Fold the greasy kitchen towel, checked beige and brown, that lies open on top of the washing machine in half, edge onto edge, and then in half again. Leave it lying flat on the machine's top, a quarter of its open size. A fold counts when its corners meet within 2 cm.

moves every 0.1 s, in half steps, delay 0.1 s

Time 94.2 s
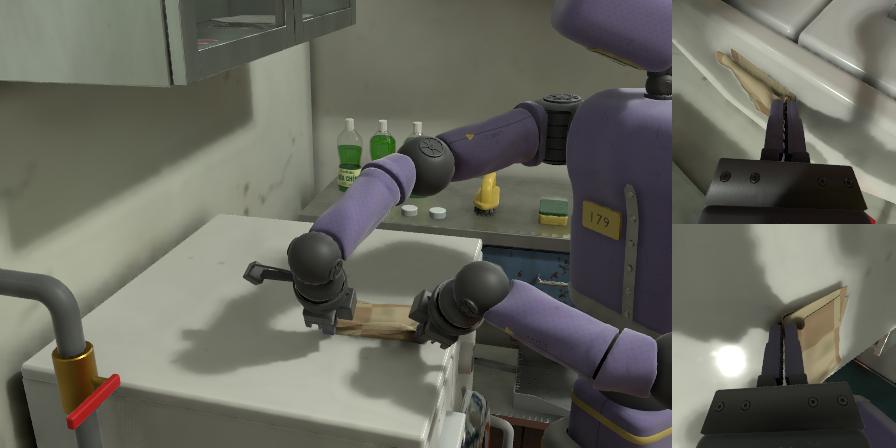C522 R495627463508583556523444580002e530570475 L526626456473570566464556426002e587602396

hold
hold
L503498504
hold
hold
R507490507500504500500 L502496500502504500500
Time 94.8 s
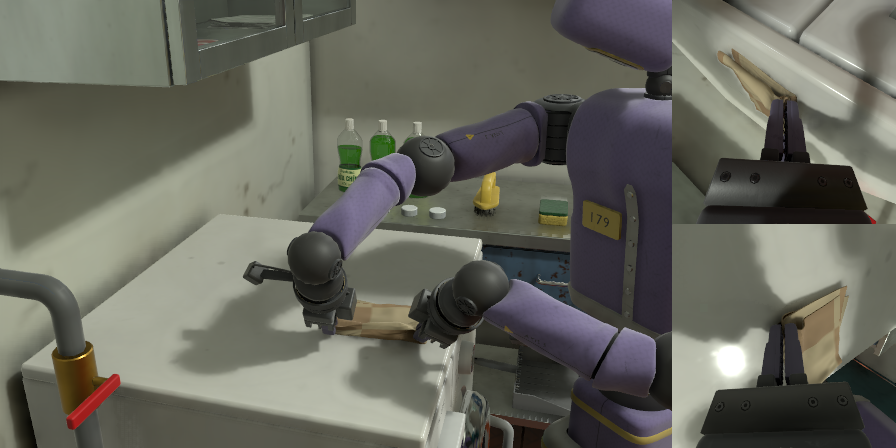C522 R495627463508583556523444580002e530570475 L526626456473570566464556426002e587602396

R508484509500506500500 L502494500506506499500
R510484513500508500500 L504494499508508499500
R511488516500508500500 L504496499508510499500
R511496516500508500500 L502496502506510499500
R509502515500508500500 L502496502504510499500
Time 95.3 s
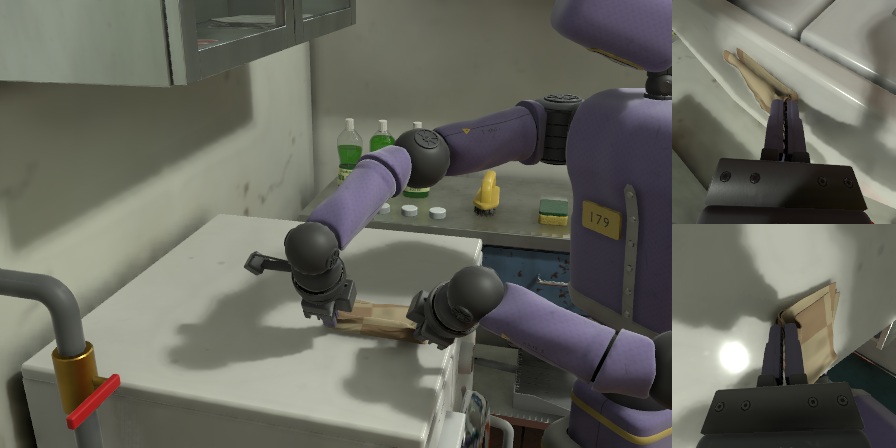C522 R496624465511583555527444578002e528568479 L526625456478567571459560431002e586602397

R508506511500506500500 L504498499502508500500
R507508507502504500500
L504498499500502500500
R507500503500502502500
hold
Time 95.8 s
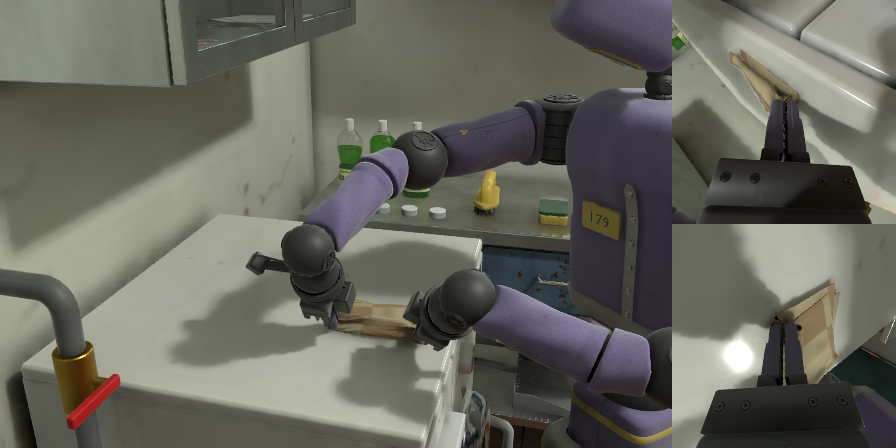C522 R496626467514582555530443577002e528569479 L526625456482566573456561434002e586601397

R507498503 L502500502
R507496503 L502496502
R507482507498500500500 L505484503498500500500
R508464511496500501500 L505468507496500501500
R512450522494502503500 L507456517494502503500e481476497
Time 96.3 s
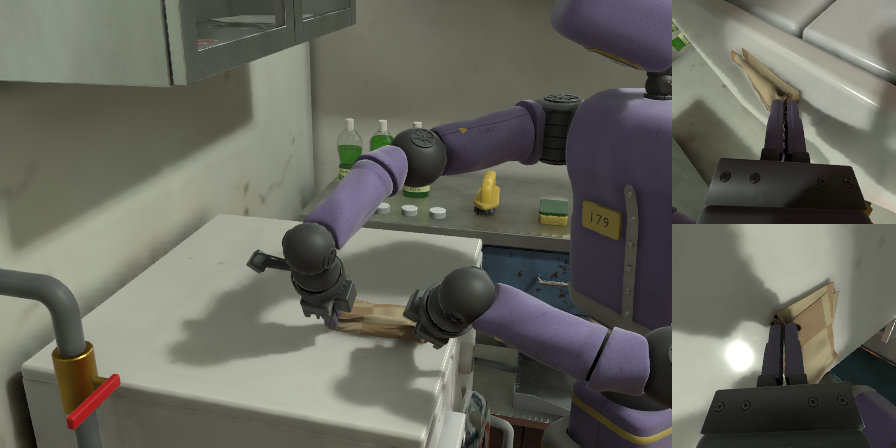C522 R496623467513583554531445577002e527565483 L526622456482567572456561434002e585600397

R515442532492506503500e488446553 L510452525492504503500e478472500
R517442540490508504500 L513452530492504503500
R517448544488506504500 L514456534492504503500
R517456542488504504500 L514464536492502503500
R514464538488502504500 L514472534492502503500
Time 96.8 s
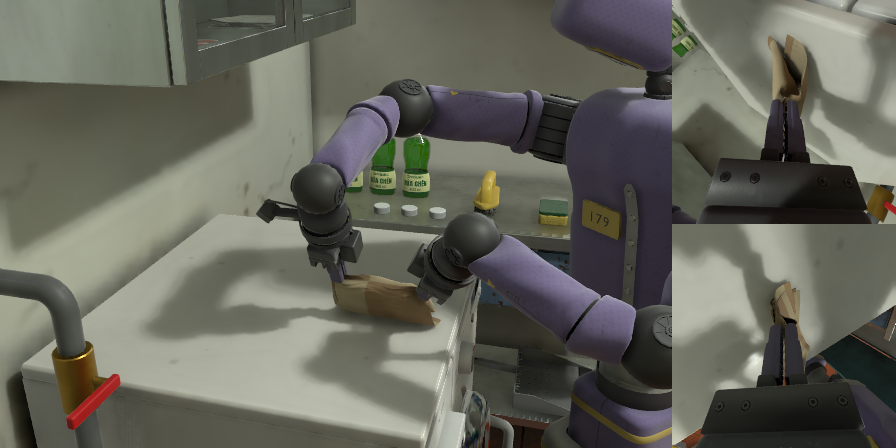C522 R499610475512588546536452580002e525554498 L528611463482571568453555431002e580594398

R513474528492502503500 L512480526494500503500
R511482518496502503500 L509486519
R508490509498500502500 L506492509
hold
hold
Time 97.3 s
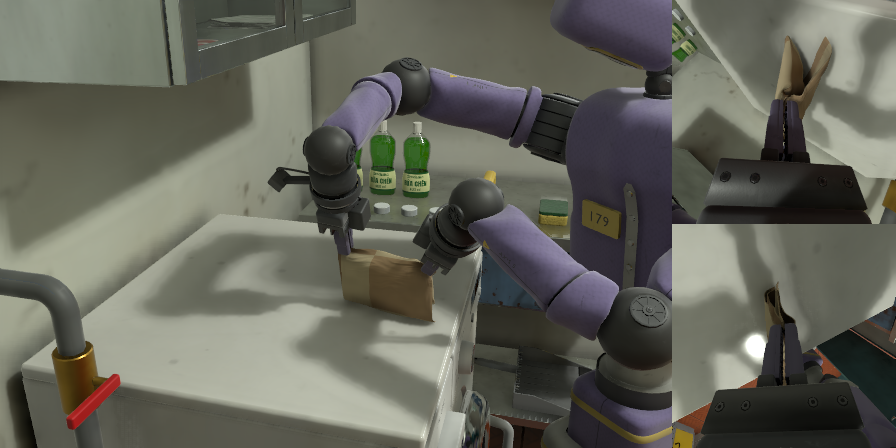C522 R501604482510591540538459583002e526549510 L530607469481573565452551429002e576592401

L504498499498500500500
R504500499500502500500 L504500497498502500500
R501510496500506500500 L498502488502508500500
R496520488500512500500 L490506475504512499500
R490530477500512502500 L484514464508512497500
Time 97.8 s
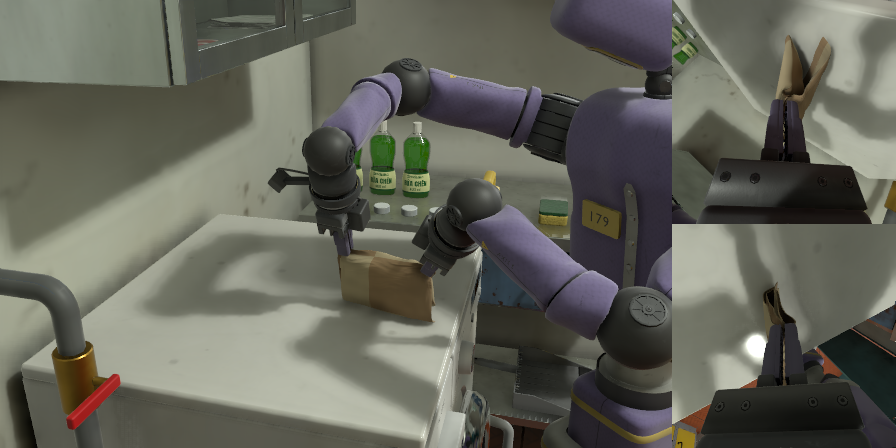C522 R501606481512591540541459582002e526551508 L529607468484573566450552431002e576592400

R485538468501508504500 L481524459512510496500
R482546464503502508500 L479536459512508496500
R482550464504500510500 L480544463511504494500
R485548470505498507500 L483546468509502494500
R486544476505498503500 L488546476508502497500
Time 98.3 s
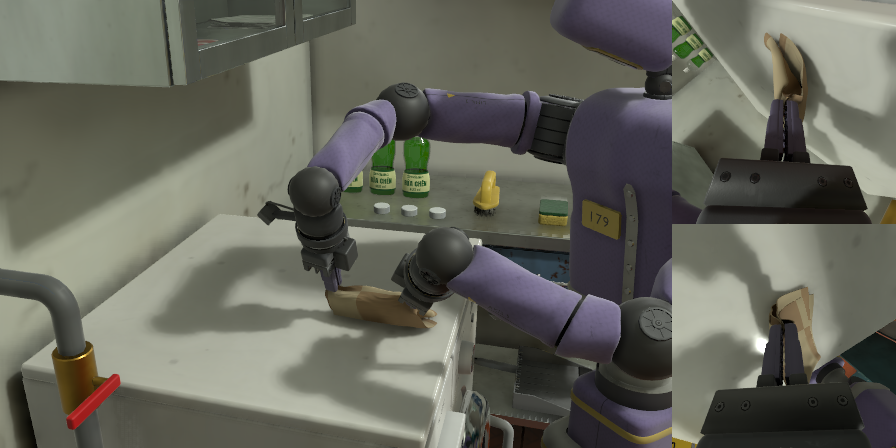C522 R496617473510590541546459578002e524558497 L524615458492567574447560440002e578595400

R491536483505500503500 L491540483506502497500
R496528488505500503500 L494530489
R501514496 L499516494500500500500
R504502499
hold
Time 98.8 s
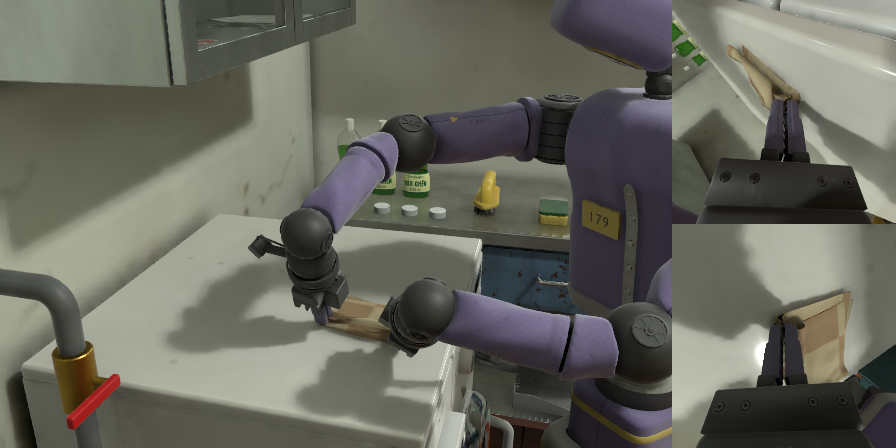C522 R493626469508589545547457577002e525565488 L520625454495564577448564443002e578597403

hold
hold
hold
R507498503
hold
R505498503
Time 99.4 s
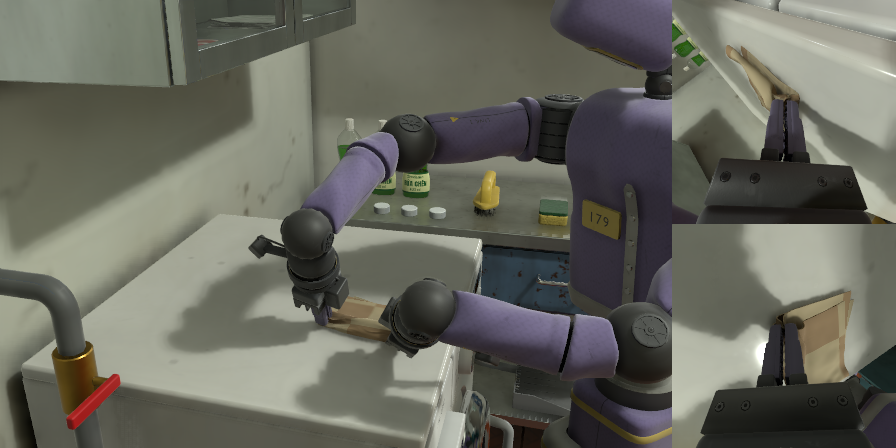C522 R493626469508589545547457577002e525565488 L520625454494564577448564443002e578597403

R505498503502500500500
hold
hold
L504498499500500500510
hold
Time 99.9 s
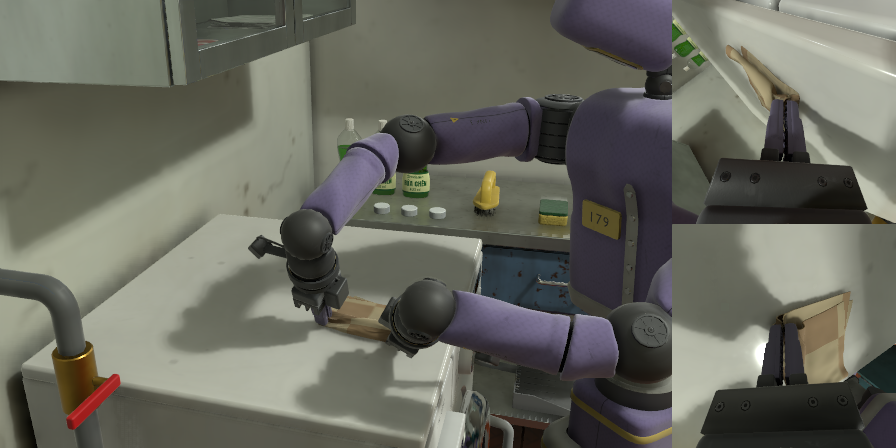C522 R493626469508589546546456577002e525566487 L520625454494564577448564443002e578597403

hold
hold
hold
hold
hold
hold
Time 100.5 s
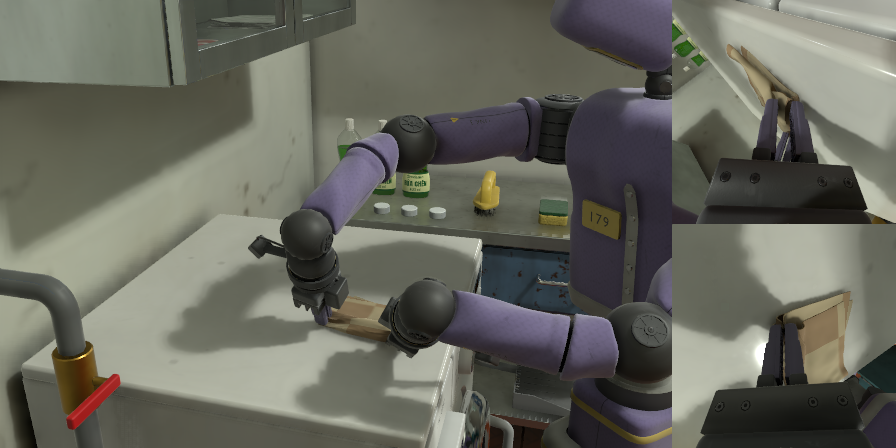C522 R493626469508589546546456577002e525566487 L520625454494564577448564443012e578597403

L503494493
L501488484
L502478473
L503468469
L503456469496500501507
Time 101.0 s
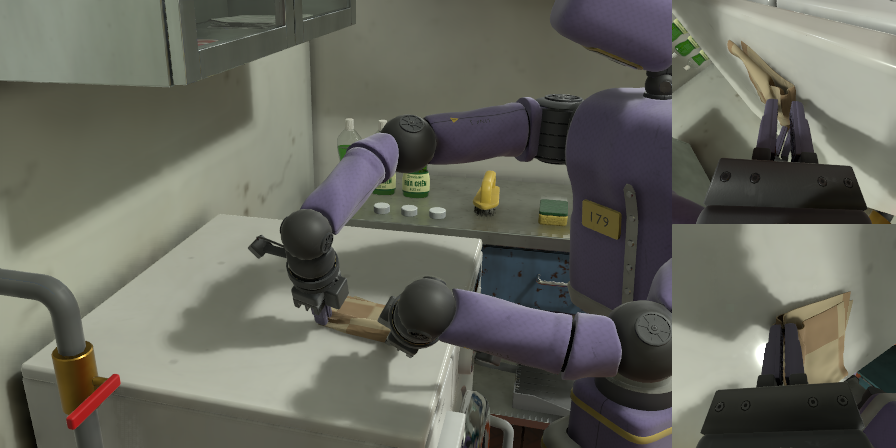C522 R493626469508589546546456577002e525566487 L520622449494564577448564443012e578595400

L503444471488500500500
L504444477477500498517
L504452487469500497500
L503466493473500498500
L504482497
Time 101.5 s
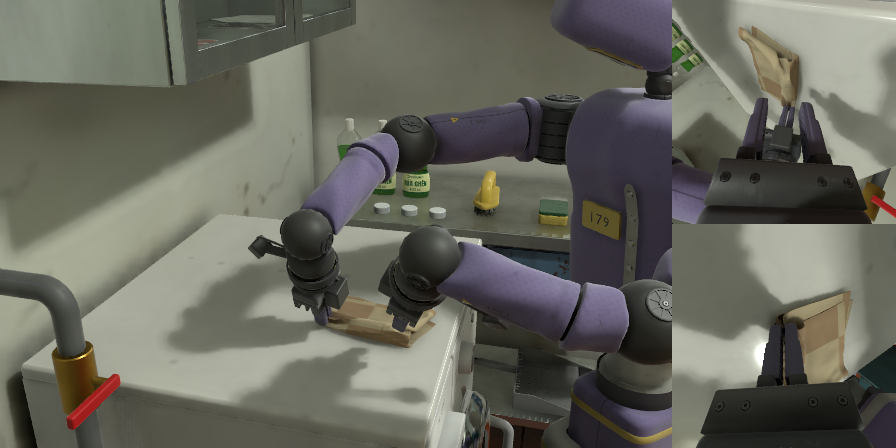C522 R493626469508588546546456577002e525566487 L520608443495577564449553432030e575585397

hold
L504500501500500500500
hold
L506504511495498505470
L511512531484492513500
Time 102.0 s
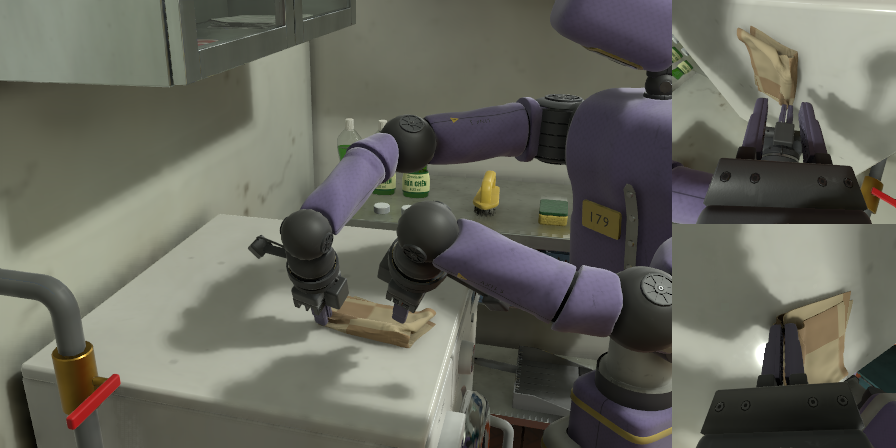C522 R493626469508588546546456577002e525566487 L520608444494580560449549430030e575584397

L515520542477490518500
L513524544475490520500e499502504
L511528541475490518500
L510530539474492516500
L510532535474494514500
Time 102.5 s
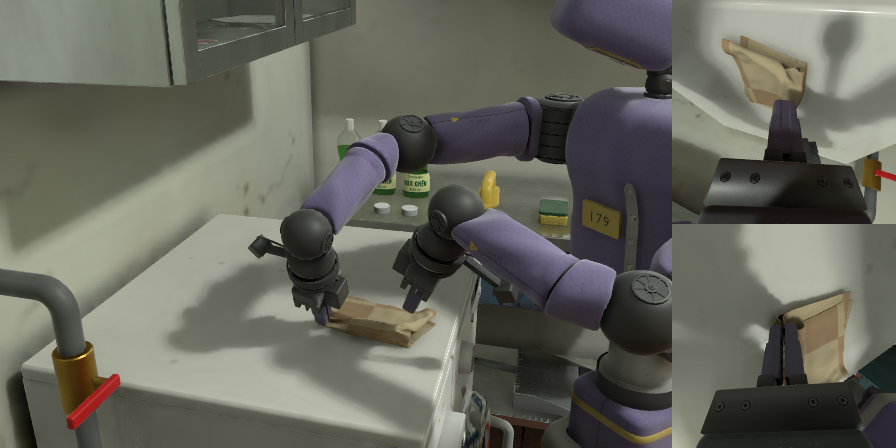C522 R493626469508589546546456577002e525566487 L523615455475589538450522416000e574586399

L509532529476494514500
L505532519482496511500
L504532510485496509500
L505528503489498506500
L504524501492498503500
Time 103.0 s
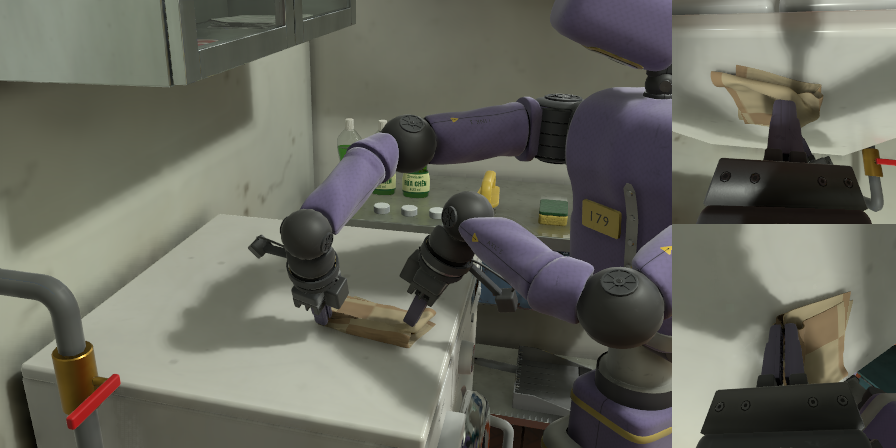C522 R493626469508589546546456577002e525566487 L523624460465591522452503412000e572588404

L502518498494498503500
L499508492
L498500486
L495498485
L495498485
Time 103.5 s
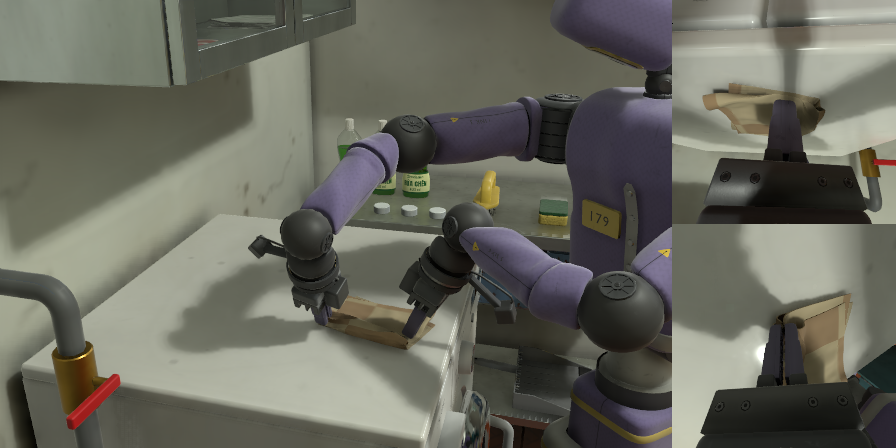C522 R493626469508589546546456577002e525566487 L522627459464591519453499412000e572589405

L495498483
L496498487
hold
hold
hold
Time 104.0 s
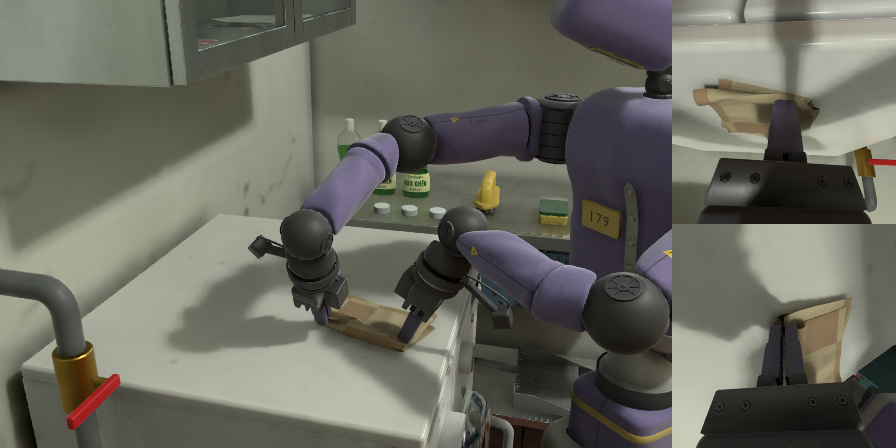C522 R493626469508589546546456577002e525566487 L521627456464591519453499412000e573589403

hold
L504500499
L504502497
L501502494
L498500490
L496500488
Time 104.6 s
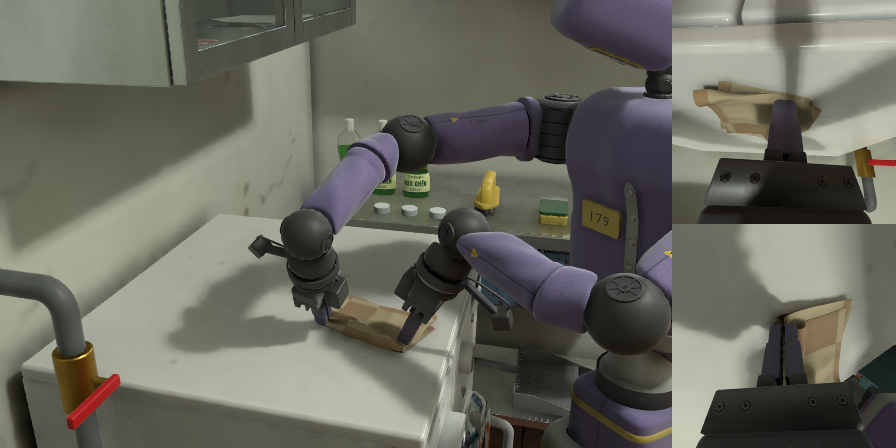C522 R493626469508589546546456577002e525566487 L520627455464591519453499412000e573589403

L496500488
hold
L502500498500500500500
hold
hold
L504484497504506497500
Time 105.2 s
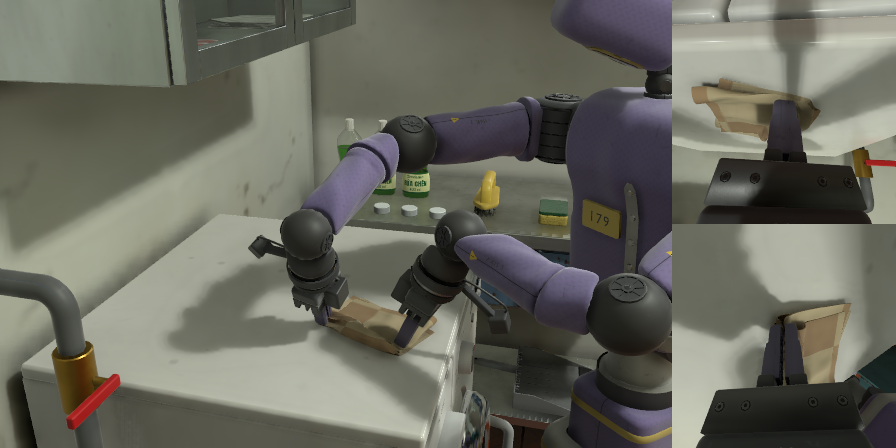C522 R493626469508589546546456577002e525566487 L519627453464591519453500412000e573588402

L505468493511510494540
L504460485519510491540
L502458477526508486540
L501458469530506483538
L500460464530508485500
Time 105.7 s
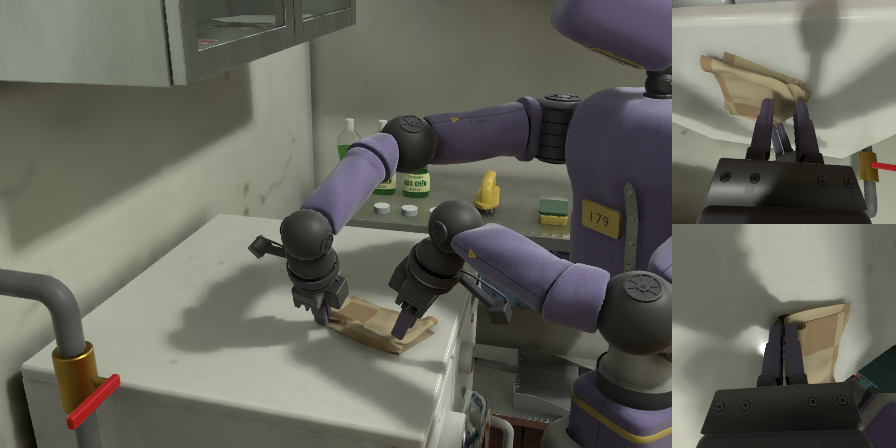C522 R493626469508589546546456577002e525566487 L519619449475590536447518417033e575585397

L499460456532508485500
L498462454528506483500
L499476472517504491500
L503490491
L504498499500500500500
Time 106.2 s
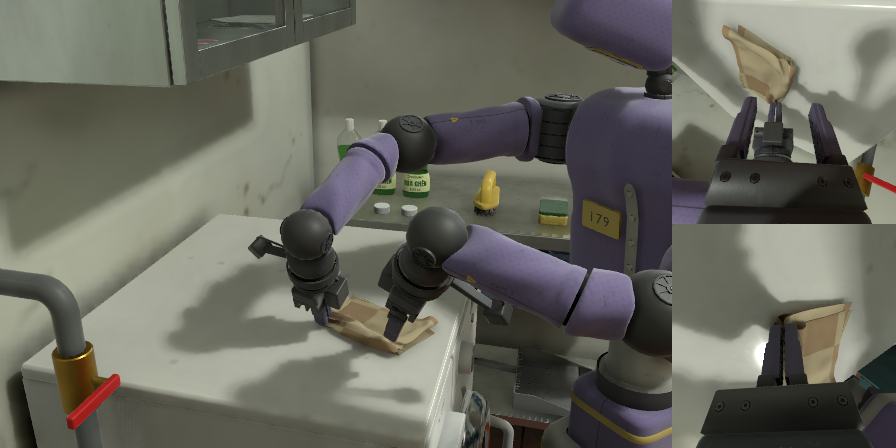C522 R493626469508588546546456577002e525566487 L518610440487581557446542427050e577584394

hold
hold
R506498501500500500510
hold
R504498501
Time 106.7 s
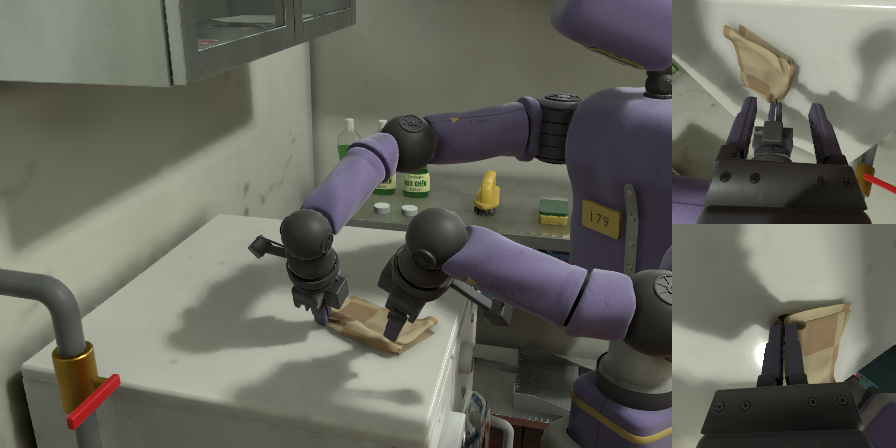C522 R493626469508589546546456577008e525566487 L518610440487582556446542427050e576584394

hold
hold
hold
R506494501
R505480495
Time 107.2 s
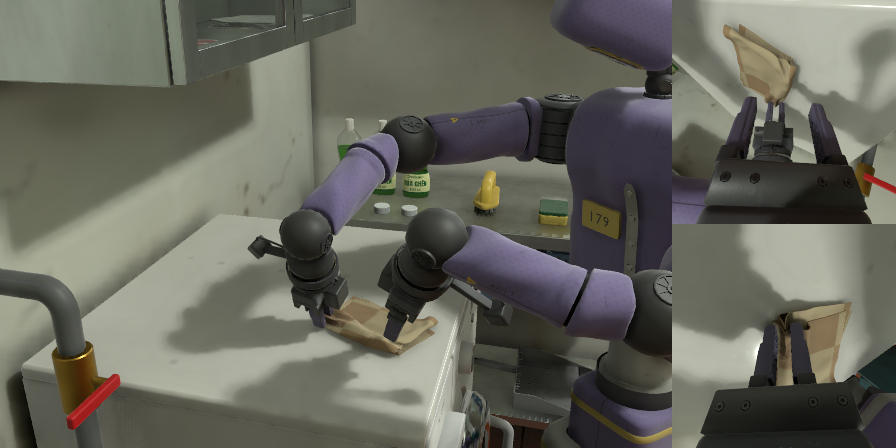C522 R493626469508589546546456577012e525565487 L518610440487582556446542427050e576583394

R504462487498500502500 L504498501500500500460
R516458485490502504500e501466508 L504498501500500500460
R530462487481502505500 L502500502500500500460
R540472495475504508500 L502500502500500500461
R543482503469506509488 L502500502
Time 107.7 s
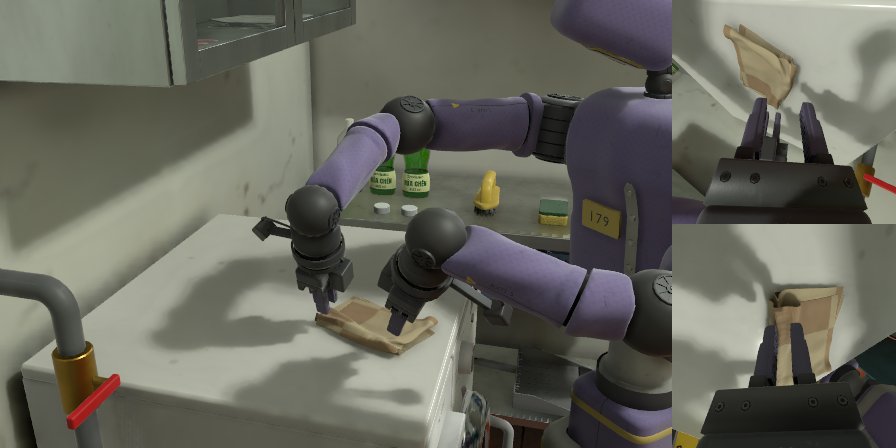C522 R496617466506593537549465580012e525556495 L518610440488582556446542427017e576583395

R544488507467506509500 L502500502
R543490505467506511500 L503502504
R545494503467508511500 L503502504
R546496498467508509500 L502502502
R550500494467508509500 L505506503500502498500
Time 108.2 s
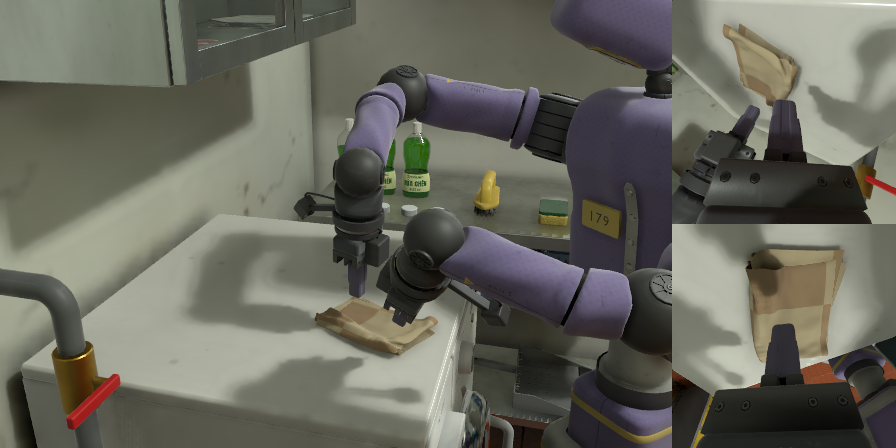C522 R507615467496600507556496583000e527553517 L518611441488582556447542427000e576584395

R555504489467508509500 L505508505497504496500
R558506484467508509500 L505512505495504495500
R561510478467508509500e510508527 L505514507495506495500
R564516471471506511500e502510512 L502518514497504494500
R564522469476504512500 L501522518497502496500
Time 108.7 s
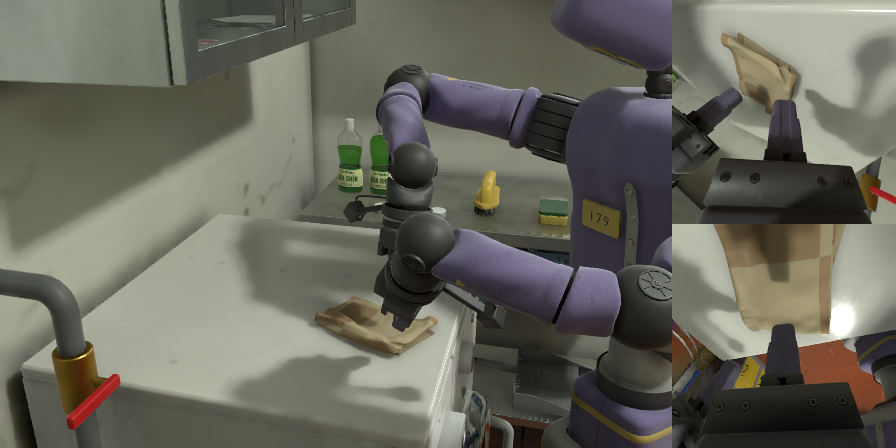C522 R522617462486596478560526575000e530555526 L518615443494584554445543428000e573584399

R554530471483502509500 L499524520
R541532477489500506500 L501522520
R522518486 L502512514
hold
R504500499
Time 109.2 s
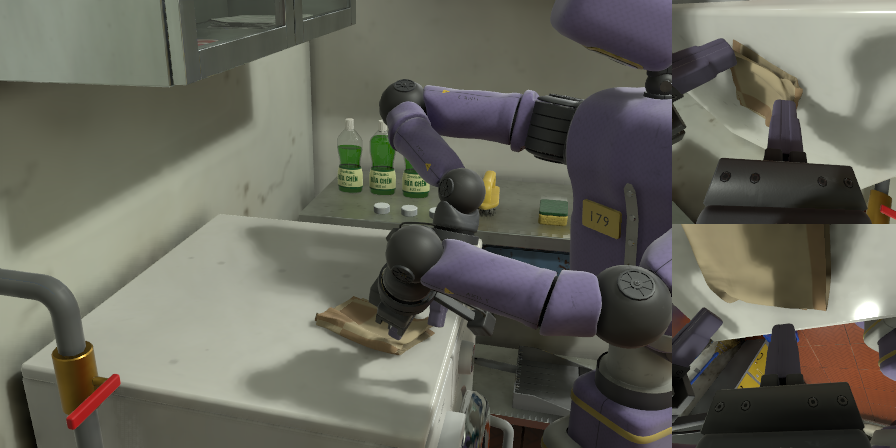C522 R532623457479592467559539571000e527560522 L517620447495584554446543428000e572586402

L504498499
hold
hold
hold
R502498498
L504498497
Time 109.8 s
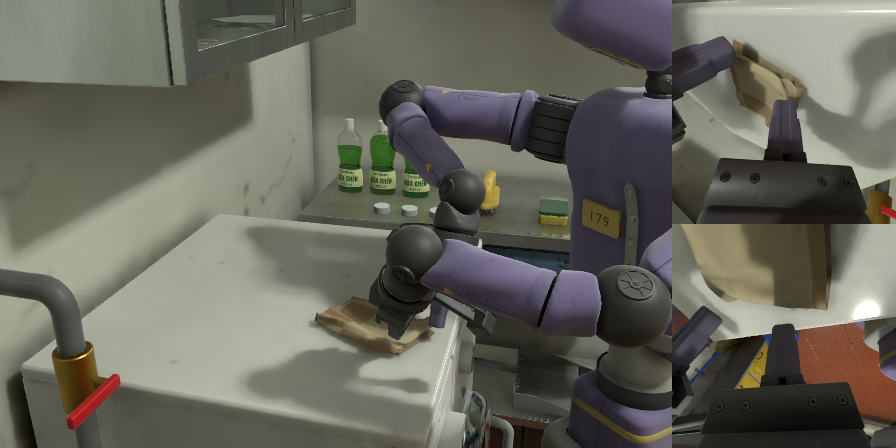C522 R532623457480592467559539571000e527560522 L517620447495584554446543428000e572586402

R502500500
hold
hold
R504506501 L503504506498502498500
R505512503 L500510510493502495500
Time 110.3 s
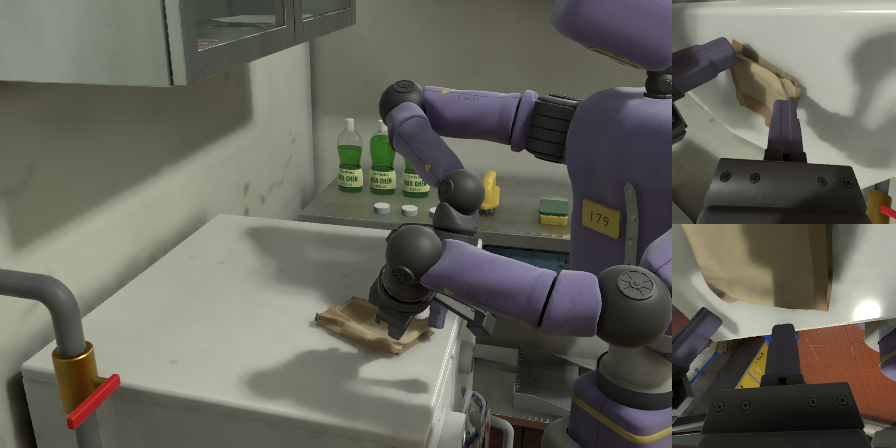C522 R532624457480592467559539571000e527560522 L517620448496585553445542428000e572586402

R501514506 L498512511491500495500
R497510507 L497512509491500495500
R495506507 L499514504493502495500
R495502505 L501512504495502495500
R498504502 L502512502
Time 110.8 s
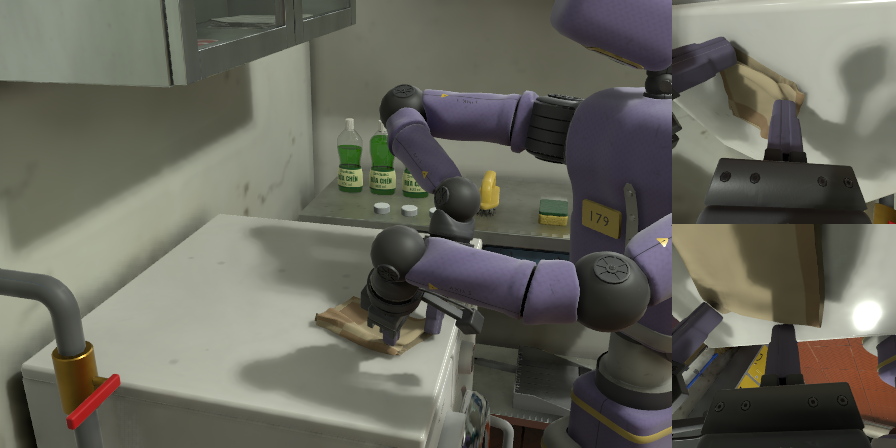C522 R530627458480592467559538571000e528562524 L516624450500588547446540426000e569585407

R500506502 L504510499498500498500
R502506500 L504510499
R504506499 L504508501
hold
R502504500500500500500
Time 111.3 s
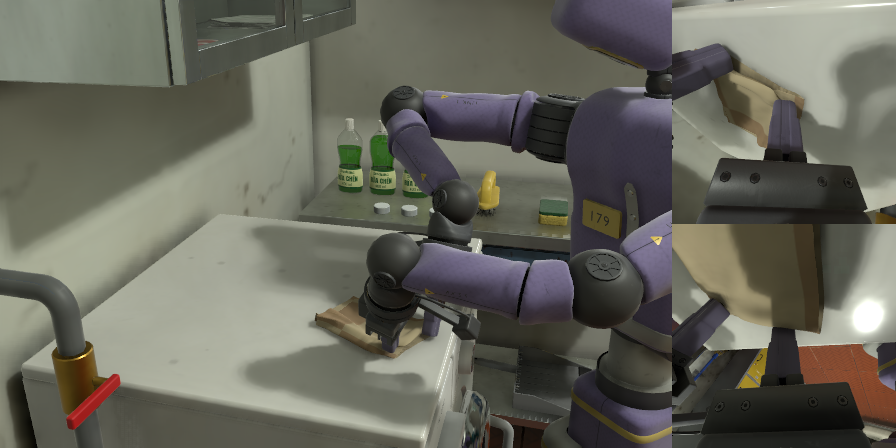C522 R530628459479592467559539571000e528563524 L516627450502589546447540425000e568585410

L504500497
hold
hold
L501500496
L499500494
L498500490
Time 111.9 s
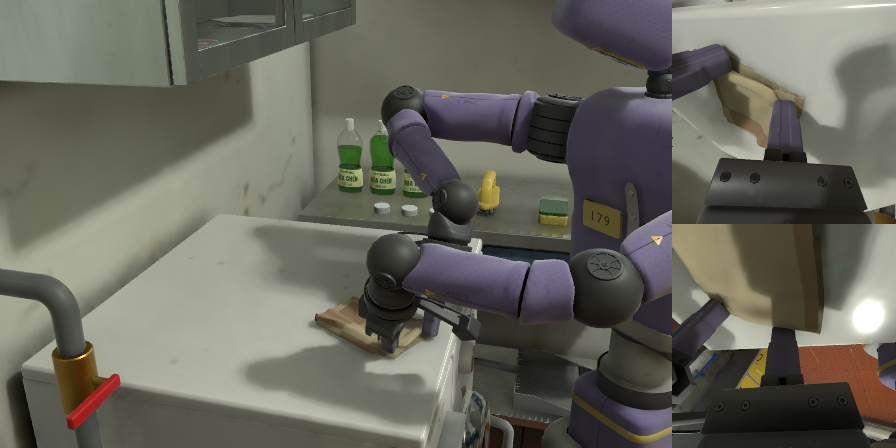C522 R530628459479592467559539571000e528563524 L515627449502589546447540425000e568585410

L496500488
L496500488
L496500488
L496498488
L498498490
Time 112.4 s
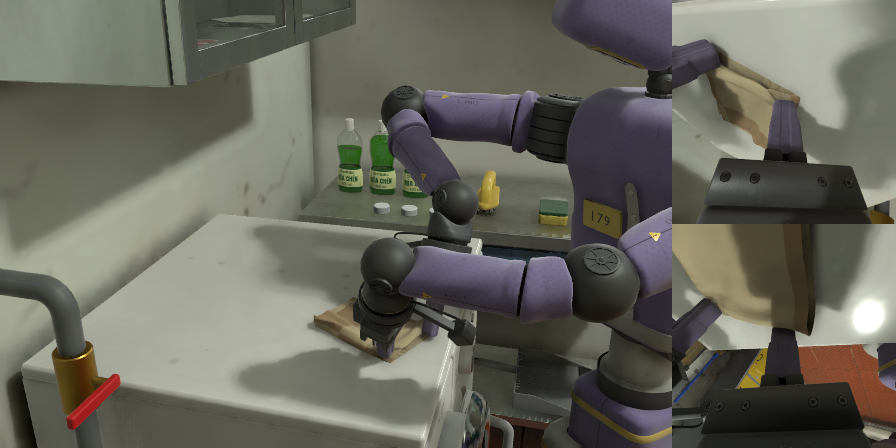C522 R530628459479592467559539571000e528563524 L513627447502589546447540425000e567584411

L501498494
hold
hold
R506498497 L504486497
R510490496 L505476493
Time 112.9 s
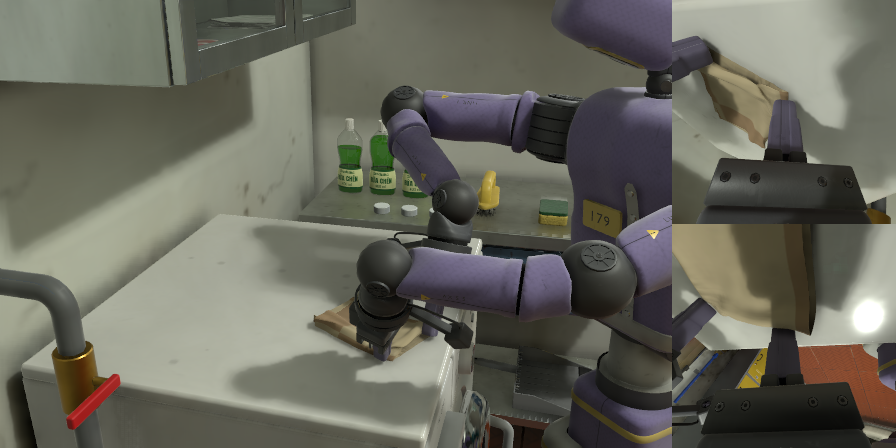C522 R530628459479592467559539571000e528562524 L513627446502589546447540425000e567583411

R510476500502500498500 L506468487501500504500
R509462507505500495500 L510462484501498508500
R503452516511500492500 L513458480502496512500e512488460
R496446525516498489540 L515458477500496512540
R485446535518494489540 L515460477500496510540
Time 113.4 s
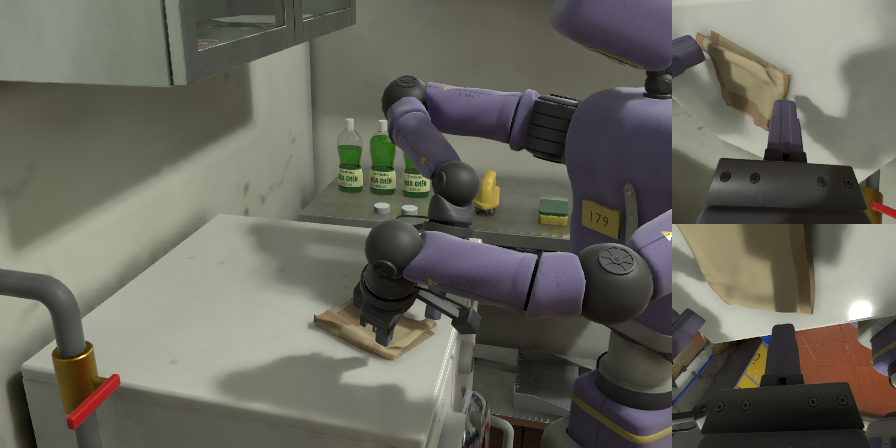C522 R530619461484595472561532573000e530556527 L513617441495588547446537424000e570580402

R477450542520492489540 L515462481497494509540
R469458548521490491540 L514468486497490507534
R466466550519486491530e513490518 L512474488497490505500
R460476551517484493500e510494513 L509482490496490503500
R459482547516484497500e508494511 L507488495498490502500
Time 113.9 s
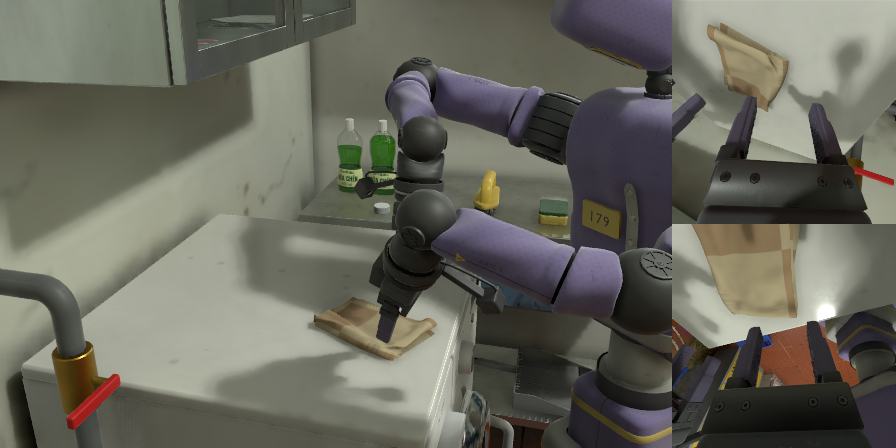C522 R522607473495599488555513583051e535552534 L516609437486589543450531419050e574578395

R475490531512490498500e500500502 L506494497500492502500
Re497498496
R502500502 L504498497500500500500
L504498499
R498500502500502502460
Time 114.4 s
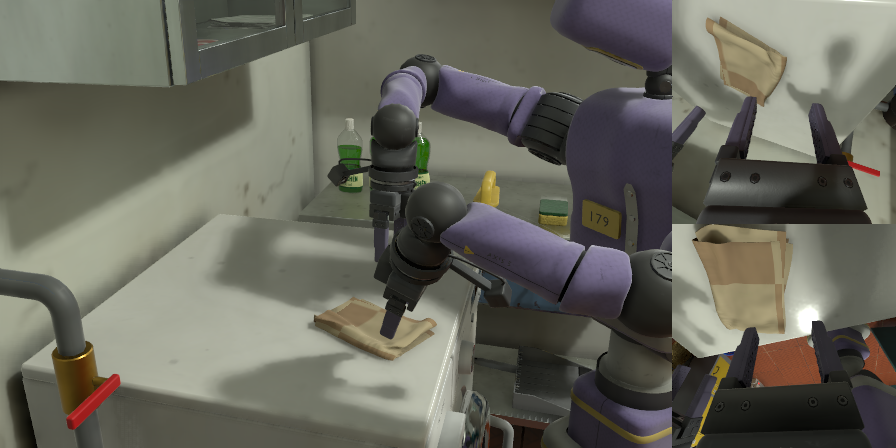C522 R518606479497600494550507586051e535552535 L516608436483589542453530417050e575578394

R481508507506512501460
R461516510510522498460
R449524512510524500460
R450532514511520502472
R456538513509510505500
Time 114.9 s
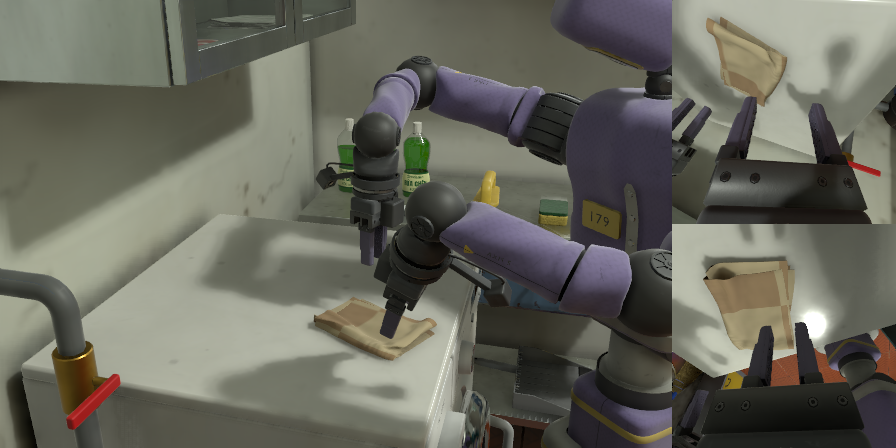C522 R510610481497600500561502579013e533552532 L516608436483589542453530417050e575578394

R463542512507504507500
R473540510505500507500
R481534507503500508500
R490520504
hold
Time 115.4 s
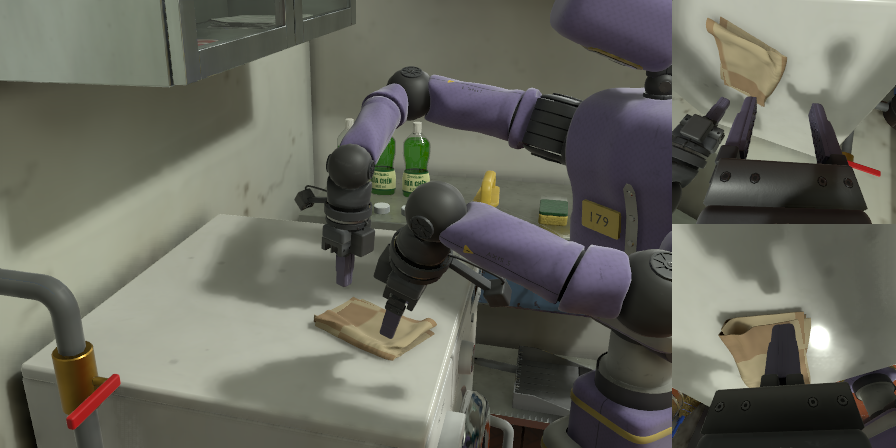C522 R500620484493600507565500576000e530556527 L516608437483589542453530417050e575578394

hold
hold
hold
R511472504500500498540 L510488488498496502500
R520444511497500496540 L519476479497494505500
R529434517495498497540 L522470476495494505500
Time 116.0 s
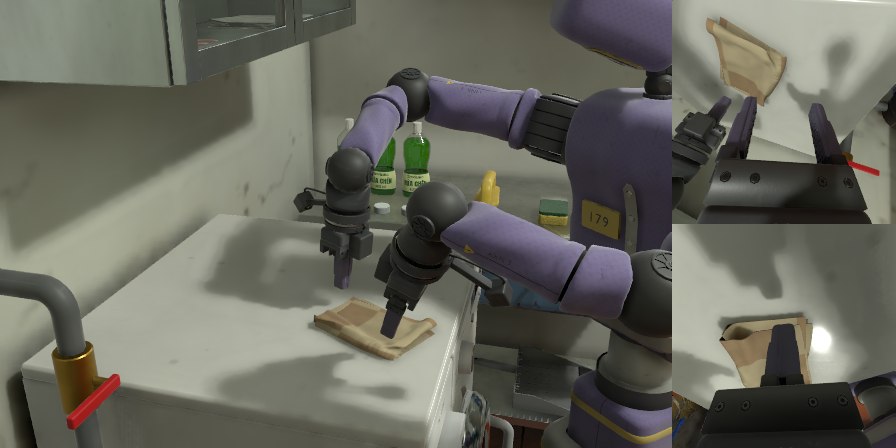C522 R500619484493600507565500576000e531556528 L517607435482589541454530416050e576578393

R536436524495496495535 L519472479495494505500
R541442530497490492500 L515478481497494505500
R546448535497484492500 L514480484499494504500
R549456537497480492500 L512484486498496502500
R547466537497478494500 L510488488498496502500
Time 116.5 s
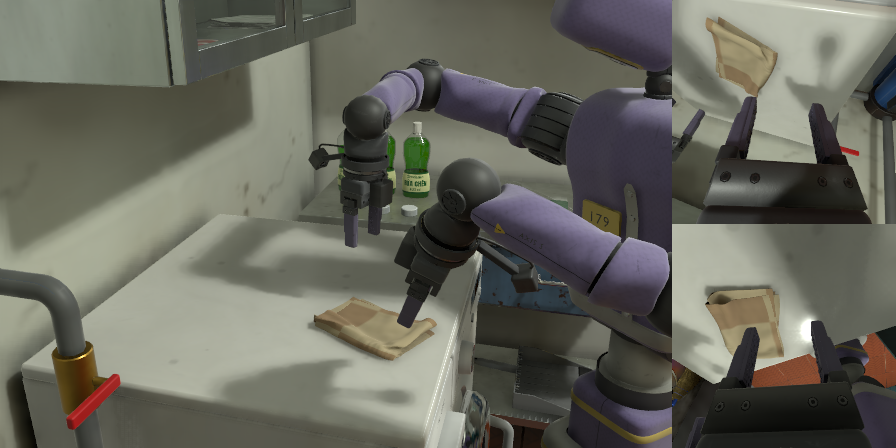C522 R510602492498600501557500582050e540555542 L521600429475590537458524412050e580575387

R530480523499486496500 L507492495
R513492508
hold
hold
L504500499
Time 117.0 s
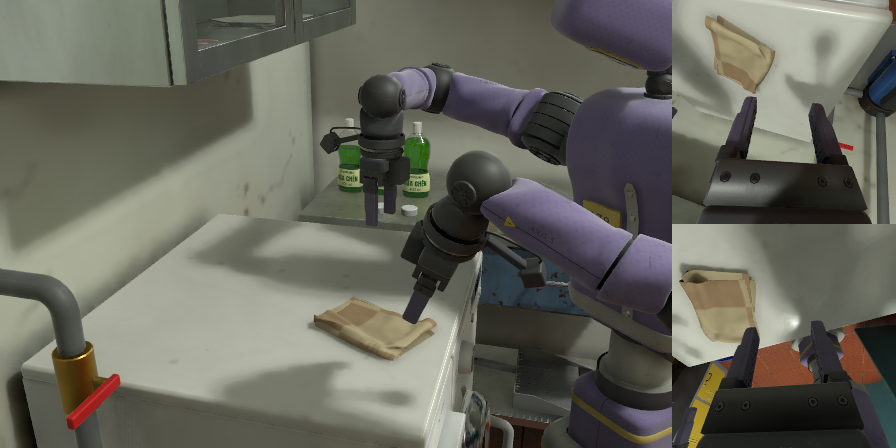C522 R515599496500600500551500586050e543557545 L522599428474590536459523412050e581575386

hold
hold
hold
hold
hold
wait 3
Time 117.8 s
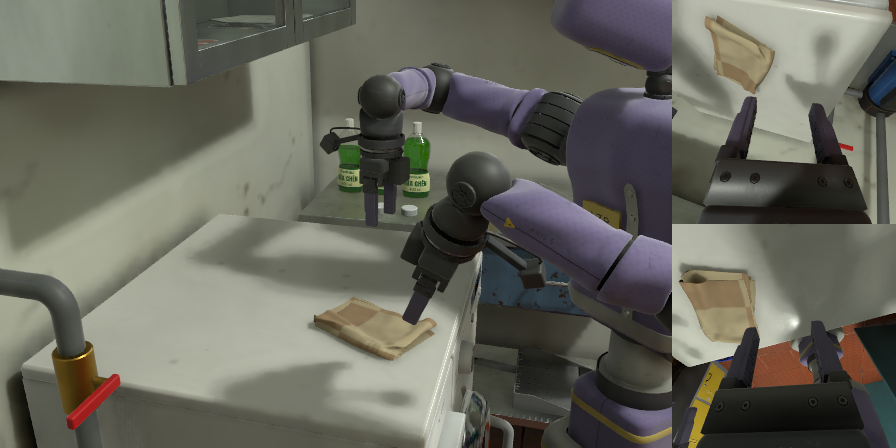C522 R515599497500600500551500586050e543557545 L522599429474590536459523412050e581575386

hold
hold
hold
